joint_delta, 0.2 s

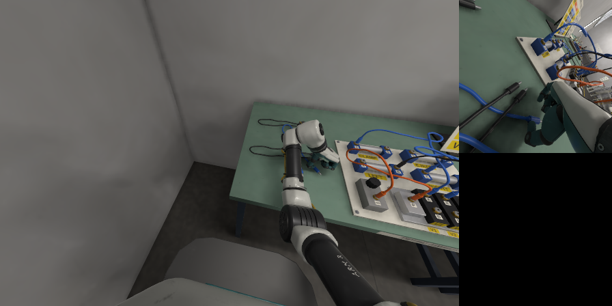R joints 40 -7 65 -45 -101 64, 547 -279 8, -20 -6 -98, 28 -96 0, 28, tips 16 17 109, 16 76 108, 6 44 74, -10 40 66, -21 39 60. Torso joints 339. Base. Head 12 48. Camera 89 14 575, 62 14 -77, 21 -98 -1

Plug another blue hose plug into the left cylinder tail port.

R491493505495501504489t501509498i501494500m500500499r500500500l500500500 B500500500 E499500
